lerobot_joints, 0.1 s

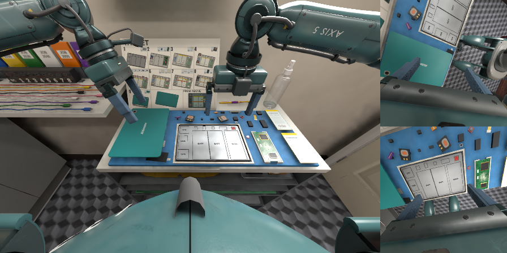R joints 109 35 -89 108 -71 97 -106, 401 -112 155, 0 0 -100, 0 -100 0, 110. L joints 115 50 -97 107 -52 85 -24, 391 146 176, -15 -35 -93, -97 -12 21, 110. Torso joints 259. Base. Head 0 46. Camera 110 0 388, 70 0 -72, 0 -100 0
{"right_j1.pos": 109.3, "right_j2.pos": 35.3, "right_j3.pos": -88.9, "right_j4.pos": 107.7, "right_j5.pos": -71.2, "right_j6.pos": 96.7, "right_j7.pos": -106.3, "right_grip.pos": 100, "left_j1.pos": 115.2, "left_j2.pos": 50.4, "left_j3.pos": -96.8, "left_j4.pos": 106.7, "left_j5.pos": -52.3, "left_j6.pos": 85.3, "left_j7.pos": -24.0, "left_grip.pos": 100, "t1.pos": 258.9, "forward.pos": 0.0, "left.pos": 0.0, "turn_left.pos": 0.0, "pan.pos": 0.0, "tilt.pos": 45.8}

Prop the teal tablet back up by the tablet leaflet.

{"right_j1.pos": 109.3, "right_j2.pos": 35.3, "right_j3.pos": -88.9, "right_j4.pos": 107.7, "right_j5.pos": -71.2, "right_j6.pos": 96.7, "right_j7.pos": -106.3, "right_grip.pos": 100, "left_j1.pos": 115.2, "left_j2.pos": 50.2, "left_j3.pos": -95.3, "left_j4.pos": 107.1, "left_j5.pos": -59.5, "left_j6.pos": 91.5, "left_j7.pos": -27.1, "left_grip.pos": 100, "t1.pos": 259.3, "forward.pos": -0.3, "left.pos": -0.2, "turn_left.pos": 0.0, "pan.pos": 0.0, "tilt.pos": 45.7}
